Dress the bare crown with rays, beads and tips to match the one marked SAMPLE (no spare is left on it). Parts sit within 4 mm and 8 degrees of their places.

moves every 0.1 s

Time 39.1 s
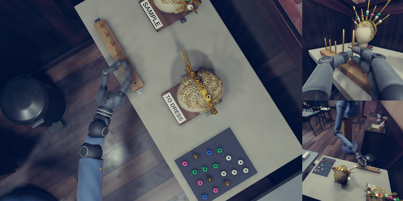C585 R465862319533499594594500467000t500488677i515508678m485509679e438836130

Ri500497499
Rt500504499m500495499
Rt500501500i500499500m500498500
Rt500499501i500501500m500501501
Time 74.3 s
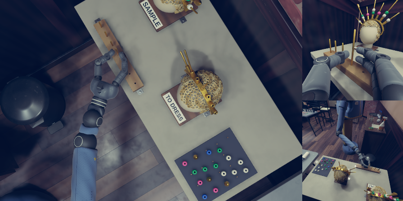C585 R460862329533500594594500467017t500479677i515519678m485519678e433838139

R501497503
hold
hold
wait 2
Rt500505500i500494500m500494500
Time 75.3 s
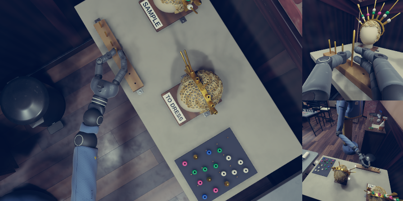C585 R459862329533500594594500467005t500485677i515513678m485513678e433838140

Rt500502500i500494500m500494500
Rt500502499i500499499m500499499
Rt500505497i500497498m500497498
Rt500509496i500496497m500496497
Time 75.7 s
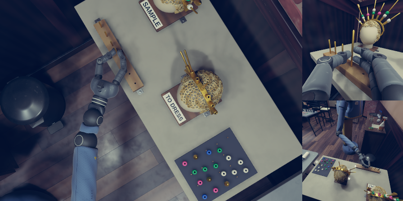C585 R460862329533500594594500467003t500486677i515511678m485511678e433838140

Ri500495498m500495498
Ri500494498
hold
R499496499m500494498
R499484499
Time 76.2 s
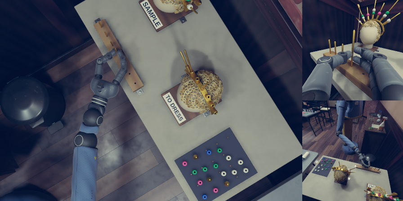C585 R459862329533500594594500467001t500487676i515511678m485511678e433838140

R500471499
R503461496500501501500
R509459491501502502500e512494492
R520462482503505503500e511496487
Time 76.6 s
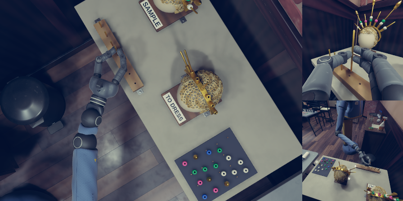C585 R461848327535501594594501465001t500487676i515511678m485511678e436837136

R531467474505508505500e506498483
R536472468505509506500e502501480
R538471468506510506500e501501482
R538473468506510505500e500501483
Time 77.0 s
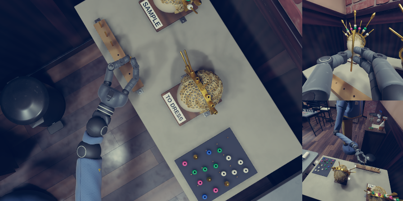C585 R476836316545498589589512455001t500487676i515511678m485511678e439836128

R538473467506510506500e499501484
R538473467506510506500e499501485
R539474466506511506500e498502487
R539475467506511506500e498501489
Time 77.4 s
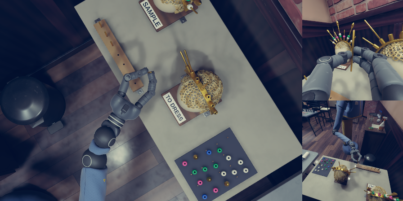C585 R492826302557496582580523445001t500487676i515511678m485511678e439836121

R539476466506510506500
R539478466505510506500
R540478466505510506500
R540480466505510506500e499501494
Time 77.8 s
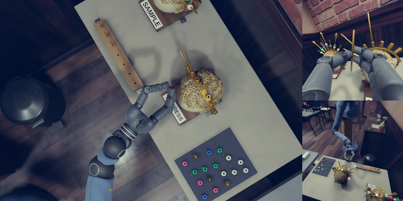C585 R510817288568496573569534437001t500487676i515511678m485511678e438836115

R540480465506511506500e501500495
R540481466506511506500e501499496
R541482465506510506500e500499497
R541483465505510506500e500500498
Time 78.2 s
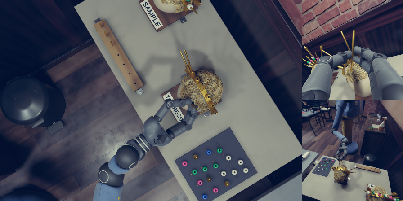C585 R527810273578497563557546431001t500487676i515511678m485511678e439836112

R541484466505510506500e502499500
R541487476504509505500e506497507
R540492487503507504500e508496513
R532497499502504502500e508496517
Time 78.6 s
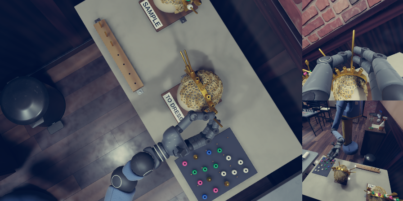C585 R545806263585500553545554428001t500487676i515511678m485511678e441835113

R520500506501502501500e507497516
R509499506e505498511
hold
hold
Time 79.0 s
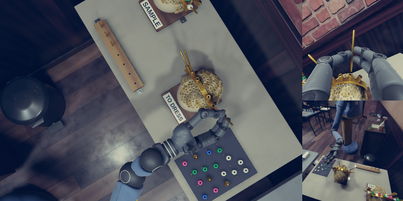C585 R551806265586501552543555428001t500487676i515511678m485511678e443834117

hold
hold
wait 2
R499499499
R498501500501500500500
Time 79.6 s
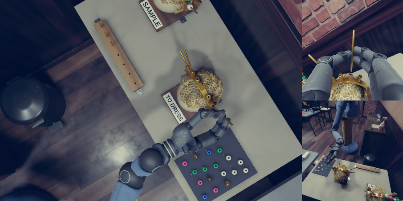C585 R551806265586501552543555428001t500487676i515511678m485511678e443834117

R497503502502501500500
R497503502502501500500
R497502502
R497502501
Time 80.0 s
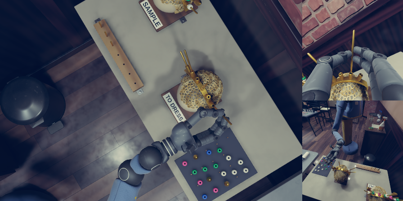C585 R550808266586500551542556429001t500487676i515511678m485511678e441835119

R498501501
R498500500
R498500500
hold
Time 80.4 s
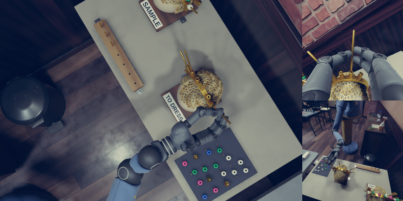C585 R550809266586500551542556429001t500487676i515511678m485511678e440835119

R499499500
R499499500
R498500500
R498501500
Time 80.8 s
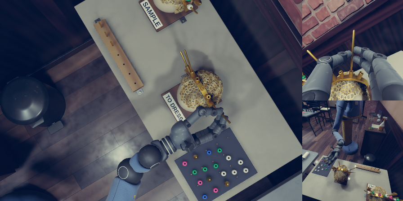C585 R550810267586500551542556429001t500487676i515511678m485511678e440836120

R498501500
R498502501
R497503502
R497503502
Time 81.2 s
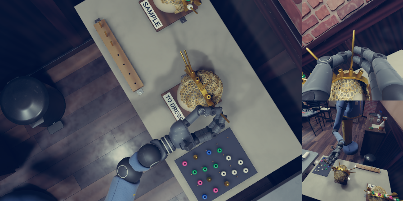C585 R549812268586500551542556429001t500487676i515511678m485511678e439836121

R497502502e502498502
R498502501
R498502501
R497503502
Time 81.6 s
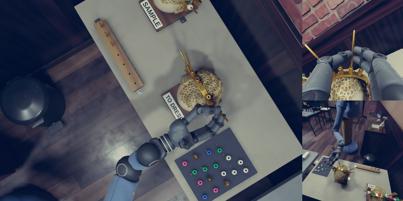C585 R548814269586500551542556429001t500487676i515511678m485510678e439836121

R497501502
R498500501
hold
hold
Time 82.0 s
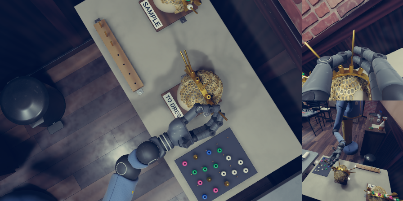C585 R548814269586500551542556429001t500487676i515511678m485511678e439836122

Rt500506497i500495498m500496498
Rt500503499i500498499m500498499
Rt500499500i500501500m500501500
Rt500498500i500502500m500502500
Rt500497500i500503500m500503500
Rt500496500i500504500m500504500
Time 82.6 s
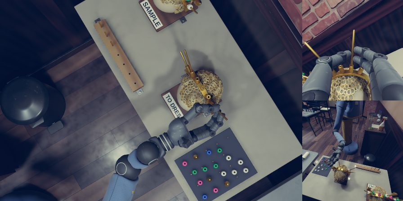C585 R548815270586500551542556429006t500484677i515513678m485513678e439836122

Rt500495500i500506500m500506500
hold
hold
hold
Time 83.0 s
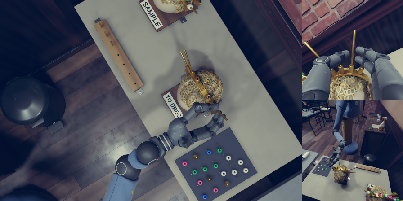C585 R548815270586500551542556429016t500479677i515519678m485518678e439836122

hold
hold
R487498492
R474499486500499500500
R463501488499498499500e487507481
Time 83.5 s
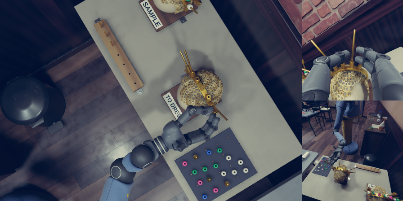C585 R541815266586500552543556429017t500479677i515519678m485519678e436838119

R459504496498497498500e489506484
R458508511497494496500e492504492
R457514524496492494500e495503499
R458515530496491493500e497501503
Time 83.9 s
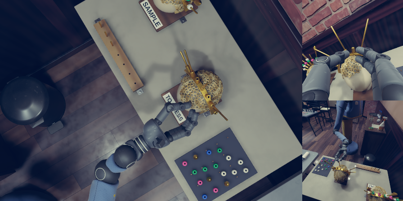C585 R524820273581498559552550431017t500479677i515519678m485519678e432840114

R457515530495491493500e498501504
R457515529495491494500e500500504
R457517529495490494500
R459517529495490494500
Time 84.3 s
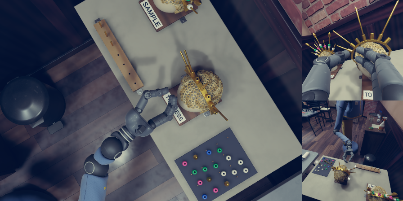C585 R506827286572496569565539435017t500479677i515519678m485519678e431841116

R459518529495490494500
R459519529495490493500e503498508
R459519528495490494500e505497509
R460520528495490494500e504498510
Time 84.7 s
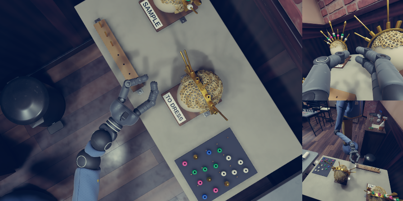C585 R489836299562495578576528442017t500479677i515519678m485519678e430841120

R460521528495490494500e502499512
R461522528495490494500e503499514
R461523527495490494500e503499515
R461525527494490494500e502499516
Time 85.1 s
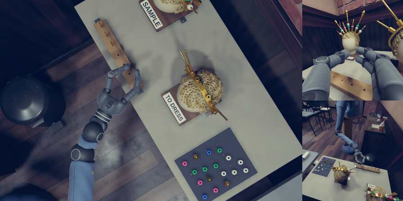C585 R472846311550496586586517451017t500479677i515519678m485519678e430841126

R461524527494490494500e501498518
R462524527495490494500e501497519
R462525527495490494500e501498521
R467521526495492495500e500498522
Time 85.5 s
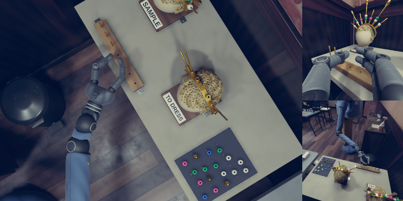C585 R456857323539498592592505462017t500479677i515519678m485519678e429841134

R475517526496493496500
R487511527497495497500
R496505527498497498500
R503500523
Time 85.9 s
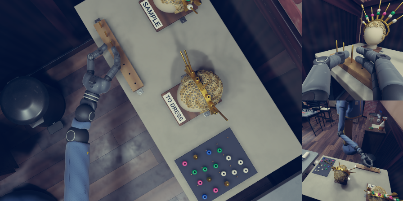C585 R452862335534500594594500466017t500479677i515519678m485519678e428840144

R504498518499499500500
R503498510
hold
R500498499
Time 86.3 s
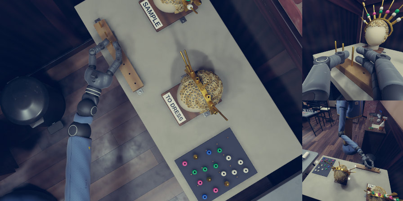C585 R453862339533500594594500467017t500479677i515519678m485519678e427839149

hold
hold
hold
R499497501t500505500i500495500m500495500
R500497501
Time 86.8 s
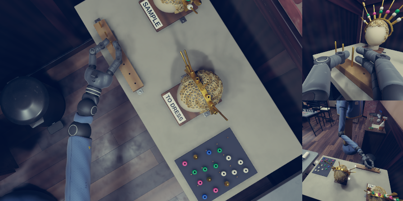C585 R453862339533500594594500467012t500482677i515517678m485517678e428839149

Rt500505500i500495500m500495500
Rt500505500i500494500m500495500
Rt500505500i500494500m500495500
Rt500505500i500494500m500495500
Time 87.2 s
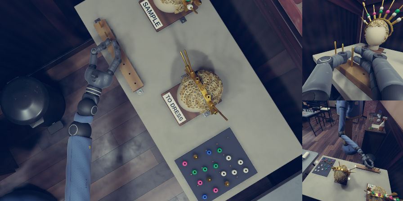C585 R454862339533501594594500467003t500486677i515512679m485512679e428839149

Rt500502499i500498499m500498499
Rt500505498i500496498m500497498
Rt500508496i500494497m500495497
Ri500494497m500494497
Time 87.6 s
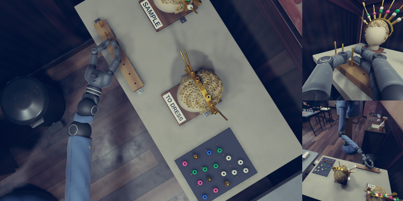C585 R454862339533501594594500467002t500487677i515511679m485511678e428839149

Rt500509496i500493497m500493498
hold
R499496499
R499484500e507496501
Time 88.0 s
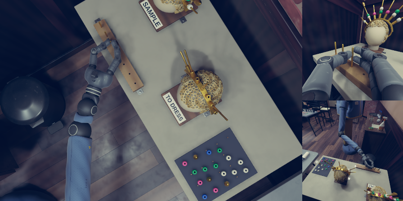C585 R454861339533501594594500467001t500487676i515511678m485511678e428839149

R500471499e511495499
R504461497500501500500e513494497
R509459494500503499500e511495496
R520461487499508497500e509497495
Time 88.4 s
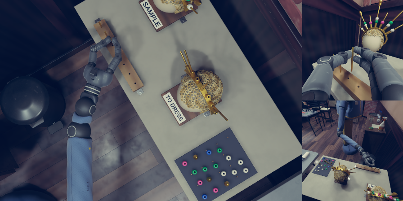C585 R457846338536501593593499464001t500487676i515511678m485511678e432837147

R531465480498512496500
R537467477497514495500
R539466477497515495500
R539467477497516495500e502498503
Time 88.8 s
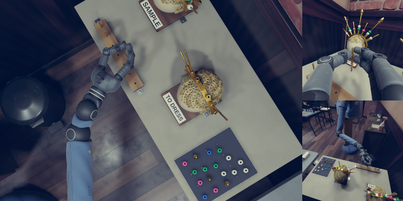C585 R472833328553502585584492447001t500487676i515511678m485511679e435836144

R540467476497516495500e502497506
R540467476498516495500e501497508
R539468476498516495500e500498511
R539467476497516495500e500497515
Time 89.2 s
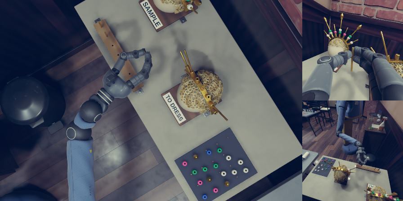C585 R490820318570501571571484431001t500487676i515511678m485511679e437835146

R539467477497516496500e500496517
R539468477497516496500e500495520
R540468476497517495500e501494522
R541467476497517495500e502492524
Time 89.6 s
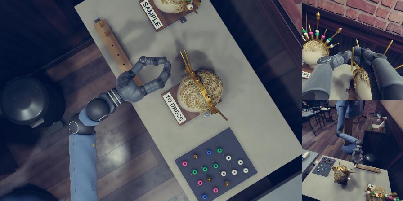C585 R507808308584500555553477419001t500487676i515511678m485511679e438833152

R541469477498516495500e503491524
R540475484498513496500e506490523
R540483491498510497500e507489521
R533491498499507498500e507490517
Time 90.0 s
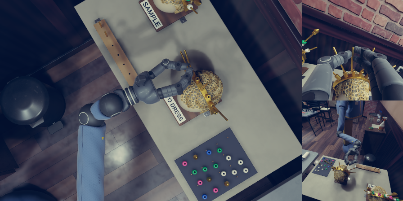C585 R524799302591497541538472412001t500487676i515511678m485511679e441829159

R522497502
R510499502
hold
hold
